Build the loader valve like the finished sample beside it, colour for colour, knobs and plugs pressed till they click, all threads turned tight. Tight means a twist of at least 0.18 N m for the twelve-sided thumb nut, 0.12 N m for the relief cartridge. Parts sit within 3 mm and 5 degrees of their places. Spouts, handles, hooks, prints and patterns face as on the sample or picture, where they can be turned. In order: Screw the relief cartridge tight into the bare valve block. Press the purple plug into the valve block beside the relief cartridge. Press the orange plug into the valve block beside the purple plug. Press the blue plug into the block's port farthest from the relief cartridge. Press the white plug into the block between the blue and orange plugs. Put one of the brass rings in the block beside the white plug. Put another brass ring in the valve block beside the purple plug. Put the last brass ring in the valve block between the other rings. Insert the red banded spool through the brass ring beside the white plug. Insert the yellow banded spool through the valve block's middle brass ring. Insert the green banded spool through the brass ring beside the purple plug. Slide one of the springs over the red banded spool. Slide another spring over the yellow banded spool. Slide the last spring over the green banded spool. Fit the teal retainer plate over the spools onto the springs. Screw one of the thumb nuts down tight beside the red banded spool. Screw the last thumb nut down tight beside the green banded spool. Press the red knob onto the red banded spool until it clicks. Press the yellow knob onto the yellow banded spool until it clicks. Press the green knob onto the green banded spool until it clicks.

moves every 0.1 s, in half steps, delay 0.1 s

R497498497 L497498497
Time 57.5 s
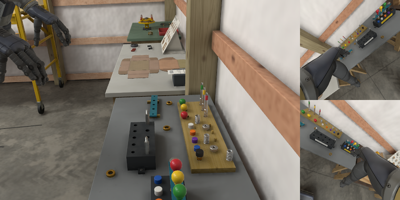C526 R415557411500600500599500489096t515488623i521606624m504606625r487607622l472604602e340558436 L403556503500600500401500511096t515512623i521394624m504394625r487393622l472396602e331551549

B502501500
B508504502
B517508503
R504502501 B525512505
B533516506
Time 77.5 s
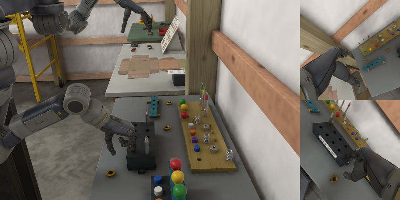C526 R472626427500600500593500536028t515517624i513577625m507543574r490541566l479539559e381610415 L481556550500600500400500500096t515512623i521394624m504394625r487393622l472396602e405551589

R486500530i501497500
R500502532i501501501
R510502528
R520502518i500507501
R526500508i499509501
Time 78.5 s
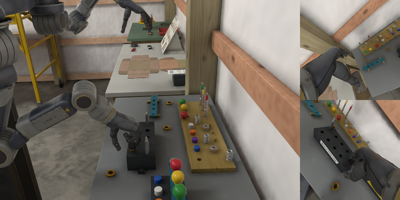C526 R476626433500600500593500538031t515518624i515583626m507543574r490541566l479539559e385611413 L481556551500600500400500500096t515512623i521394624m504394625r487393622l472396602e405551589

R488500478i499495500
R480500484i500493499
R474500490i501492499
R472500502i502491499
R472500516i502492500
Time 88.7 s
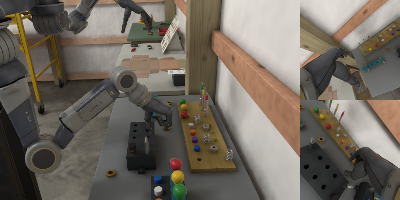C526 R504619446499600500593501538019t515523625i515570625m506543574r490540566l479539560e424608402 L481556551500600500400500500096t515512623i521394624m504394625r487393622l472396602e405551589

R590510540502470498500
R588518540502470498500
R580530536502470498500
R566544532502472498500
R546550522502478496500
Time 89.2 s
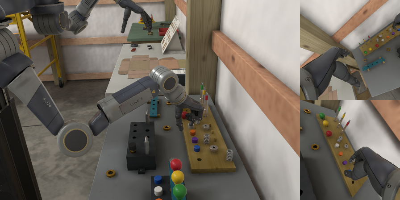C526 R529624457499600500578501562019t515523625i515570625m506543574r490540566l479539560e446596403 L481556551500600500400500500096t515512623i521394624m504394625r487393622l472396602e405551589

R520546508502488496500
R502534500500494498500
hold
hold
hold
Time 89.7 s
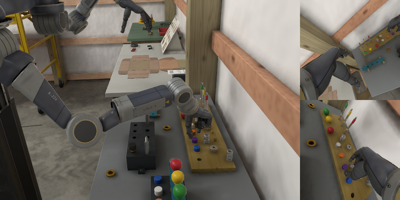C526 R535633460500600500570500571019t515523625i515570625m506543574r490540566l479539560e450593405 L481556551500600500400500500096t515512623i521394624m504394625r487393622l472396602e404551589

hold
hold
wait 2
R498514498
R500530498t500506500i500497501
R500528498t500507500
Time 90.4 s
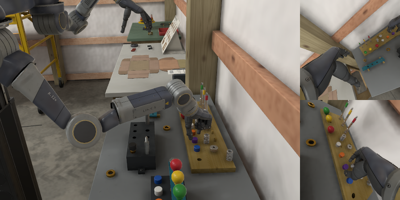C526 R535636460500600500571500571018t515523625i515570625m506543574r490540566l479539560e450593405 L481556551500600500400500500096t515512623i521394624m504394625r487393622l472396602e404551589

R498516498t500507500i500495500
Rt500505500i500493500
R498500498t500505500i500493500
Rt500500499i500496500
Rt501510497i502490497m500500499r500500499l500500499
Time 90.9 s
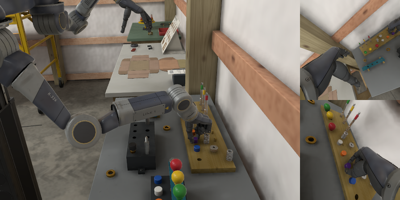C526 R535639460500600500570500571008t515531625i515564626m506543574r490540566l479539560e449594406 L481556551500600500400500500096t515512623i521394624m504394625r487393622l472396602e404551589

Rt502521492i503480492m500500497r500500497l501500497
Rt503528489i505474489
Rm500500497r500500497l501501497
Rt503527489i505475489m500500497r500500497
Rm500500497r500500497l500500498
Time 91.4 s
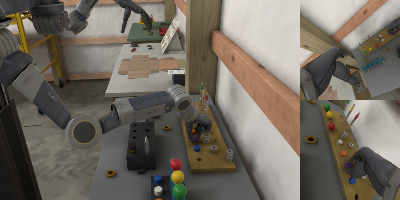C526 R535639460500600500570500571006t515532624i515562625m507543571r490540563l479540556e449594406 L481556551500600500400500500096t515512623i521394624m504394625r487393622l472396602e404551589

Rm500500497r500500497l500500498
R498496498
R496476498m500500497r500501497l500501498
R488454496
R458448488i505474489m500500497l500501498
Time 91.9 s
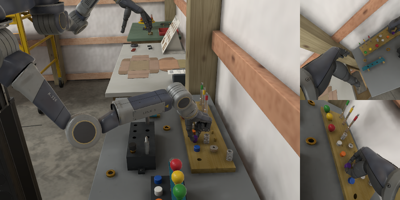C526 R535636460500600500571500571005t515533624i515562625m507544566r491541558l479540553e449594406 L481556551500600500400500500096t515512623i521394624m504394625r487393622l472396602e404551589

R426454478r499501498
R406464472
R398470472m500501499r499501499l500501499
R394476472
R394480470500500502500
